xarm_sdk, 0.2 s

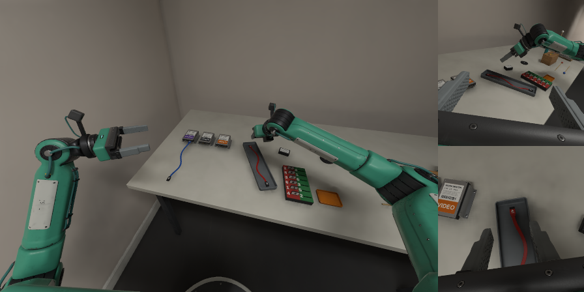R 723 -164 141, 63 12 -77, 18 -98 -1, 50. L 505 262 285, 44 -90 -7, -90 -44 4, 110. Camera 139 4 567, 76 4 -65, 5 -100 0
right.set_servo_cartesian([722.9, -163.9, 140.8, -179.6, -39.8, 10.0])
right.set_gripper_position(387)
left.set_servo_cartesian([504.8, 261.5, 284.5, 151.0, -85.4, -34.9])
left.set_gripper_position(850)

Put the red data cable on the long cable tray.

right.set_servo_cartesian([719.3, -164.5, 145.6, -180.0, -40.2, 10.3])
left.set_servo_cartesian([505.0, 261.5, 284.5, 151.7, -85.4, -35.5])
